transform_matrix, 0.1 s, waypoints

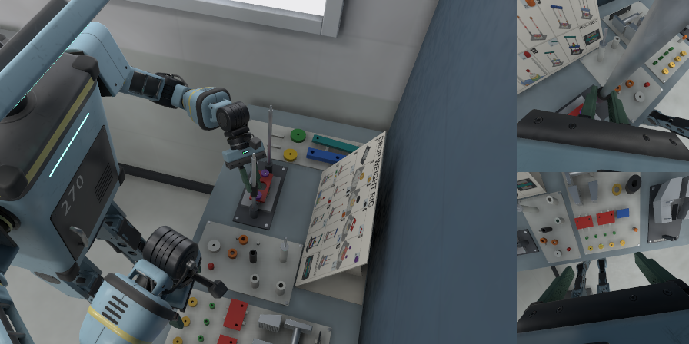R 387 -192 312, 0 0 -100, 0 -100 0, 110. L 438 200 165, 40 -54 -74, -80 -60 0, 20. Base. Camera 593 -460 1182, -12 57 -81, 98 22 1
right matrix: 1.000 -0.001 0.001 0.387 -0.001 -1.000 0.001 -0.192 0.001 -0.001 -1.000 0.312; gripper: 0.110
left matrix: 0.444 -0.801 0.401 0.438 -0.592 -0.598 -0.540 0.200 0.673 0.002 -0.739 0.165; gripper: 0.020
base: 0.000 0.000 0.000

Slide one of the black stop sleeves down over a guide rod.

right matrix: 1.000 -0.001 -0.001 0.387 -0.001 -1.000 0.001 -0.192 -0.001 -0.001 -1.000 0.312
left matrix: 0.460 -0.785 0.415 0.438 -0.586 -0.619 -0.523 0.200 0.668 -0.002 -0.745 0.102; gripper: 0.010
